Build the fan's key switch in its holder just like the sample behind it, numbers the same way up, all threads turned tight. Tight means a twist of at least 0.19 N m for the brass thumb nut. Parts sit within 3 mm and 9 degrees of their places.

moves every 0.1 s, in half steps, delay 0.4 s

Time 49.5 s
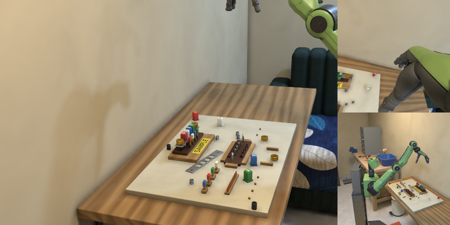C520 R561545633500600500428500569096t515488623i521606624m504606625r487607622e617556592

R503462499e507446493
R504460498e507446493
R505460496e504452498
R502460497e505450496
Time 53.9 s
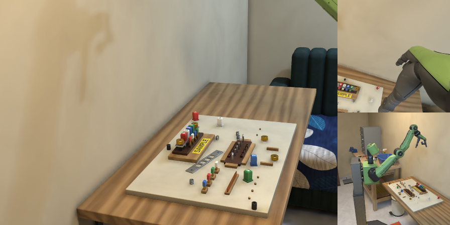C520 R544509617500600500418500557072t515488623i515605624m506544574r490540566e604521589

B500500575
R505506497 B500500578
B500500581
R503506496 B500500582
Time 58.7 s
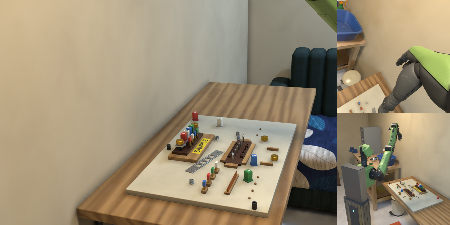C520 R527509523500600500402500482072t515488623i515605624m506544574r490540566e590521544

R480534501500498500500t500505502i500490502
R456564500500498498500t500512502i500483502
R444588500502498494500t500511501i500484501
R448594504502496492500t500512500i500489500
R456596506502498494500t500509500i500489500
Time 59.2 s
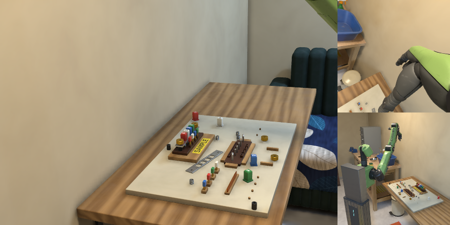C520 R527509523500600500402500482072t515488623i515605624m506544574r490540566e590521544

R462596507502498494500t500511500i500488500
R464600509502498494500t500511500i500489500
R466600509502500494500t500510500i500488500
R472602511t500510500i500494500
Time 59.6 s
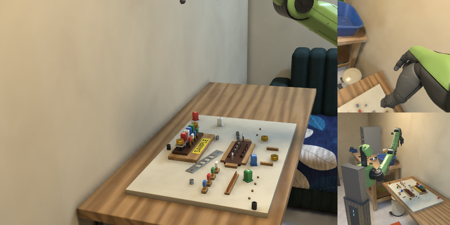C520 R516527523504600501402504480048t515502625i515586625m506544574r490540566e581534544

R478600511500500496500t500509500i500494500
R482602513500502496500t500510500
R485602517t500505499i500490498m500500499
R491604518500502498500t500502500i500499500m499500500
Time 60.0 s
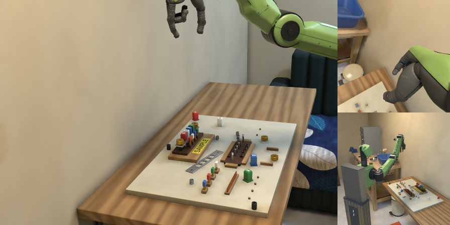C520 R508548525509600502403509479028t515515625i515572626m506544574r490540566e573551544

R497602518500504496500t500506499i500495499m500500499
R505604518500504496500t500502500i500504501m500500501
R509602520500504496500
R513602520502504496500
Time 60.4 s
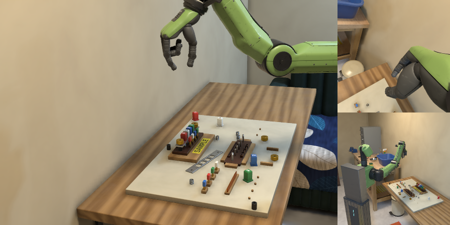C520 R504570528510599501403510480015t515524624i515564625m506543574r490540566e569572546

R515600519500504498500
R513600520500506502500
R509602520500506504500
R507604520500506508500
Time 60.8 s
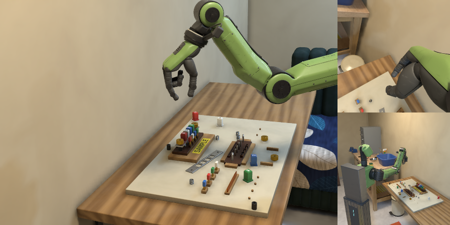C520 R505591532513599501402513483014t515527624i515567626m506543575r490540566e570592548

R505602518498506512500
R507602518499504514500
R509602518501504514500
R511592518501504514500
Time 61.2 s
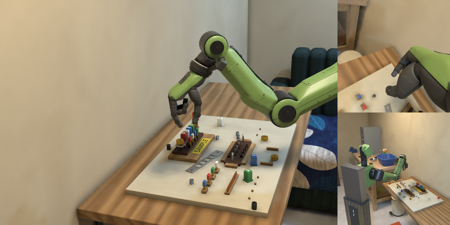C520 R508613536511599501401511487014t515526624i515568626m506543575r490540566e576611551

R513576516500504512500
R508544508
R502516502500500502500
hold
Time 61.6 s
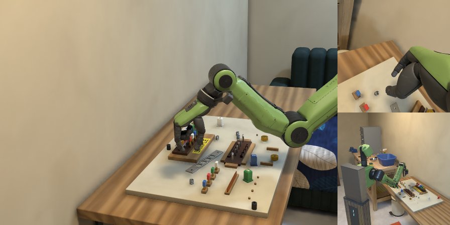C520 R509634540501600500400501490014t515526624i515568626m506543575r490540566e587629555

hold
hold
hold
hold
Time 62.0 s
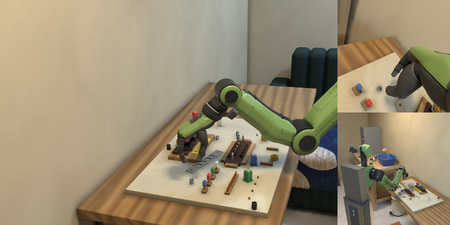C520 R510642542496600500400496491014t515526624i515568626m506543575r490540566e594637558

R500504498
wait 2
R500502500
hold
R500518500
R498544500500500496500
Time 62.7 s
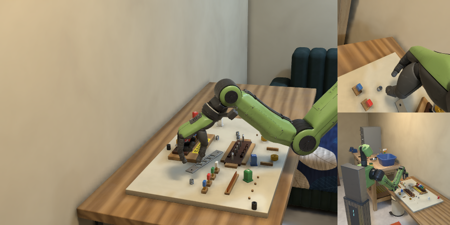C520 R510642542497600500400497491014t515526624i515568626m506543575r490540566e594637558

R498562500500500494500
R498562500500500496500
R500554500
R500540500
R500524498500500500500
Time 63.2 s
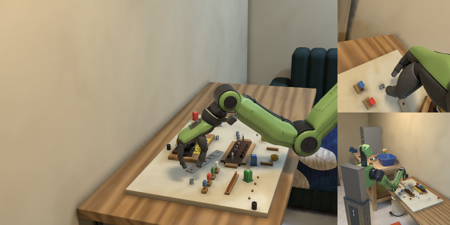C520 R510648542499600500400499491014t515526624i515568626m506543575r490540566e596638558

hold
R500504500
hold
hold
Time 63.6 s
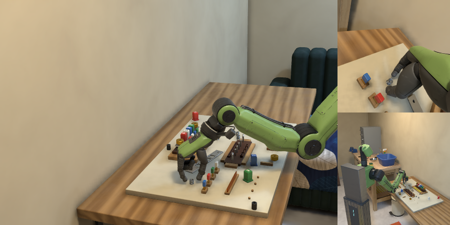C520 R510658542500600500400500491014t515526624i515568626m506543575r490540566e599641559

Rt500505500i500494500
hold
Ri500494500
Rt500504500i501493500
Rt500504500i501494500
Ri501493500
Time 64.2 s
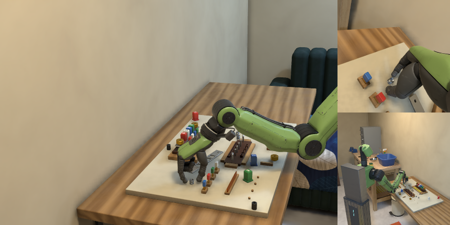C520 R510658542500600500400500491013t515527624i515567626m506543575r490540566e599641559

Rt500501500i500497499
Rt500504499i500494498m500500498r500500499
Rm500500497r500500497
Rt500507498i501494498m500500497
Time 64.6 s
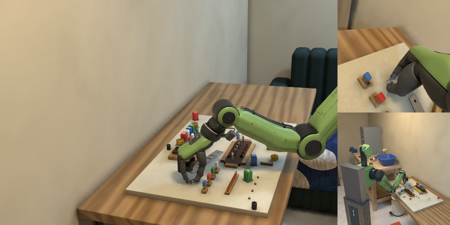C520 R510658542500600500400500491004t515532624i516559626m506543575r490540566e599641559

R500498498m500500497r500500497
R500490498t501506499m500500497r500501498
R500480500
R500472500500500502500
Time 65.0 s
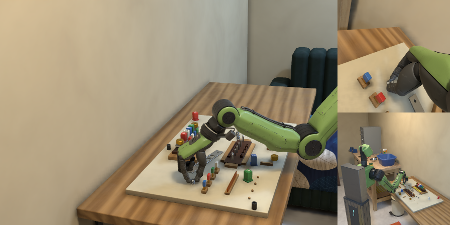C520 R510658542500600500400500491003t515532625i516557626m506544573r490540565e599641559

R500476500
R500488500500500502500
hold
hold
